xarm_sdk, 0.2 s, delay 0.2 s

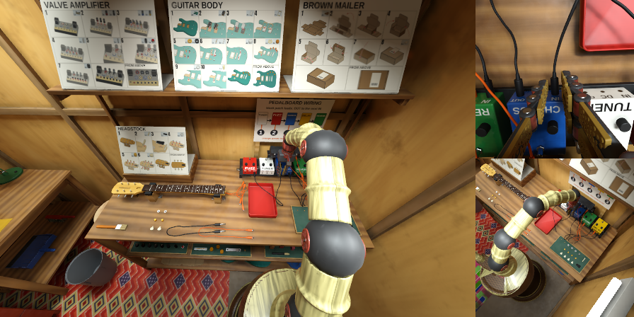R 698 -170 97, 0 0 -100, 14 99 0, 20. Base. Camera 63 180 901, 70 -8 -71, -11 -99 0
arm.set_servo_cartesian([698.2, -169.7, 97.1, 180.0, 0.1, 172.1])
arm.set_gripper_position(132)
base.move(0.0, 0.0, 0.0)

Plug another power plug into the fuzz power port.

arm.set_servo_cartesian([688.1, -91.4, 143.0, 179.9, 0.1, 170.6])
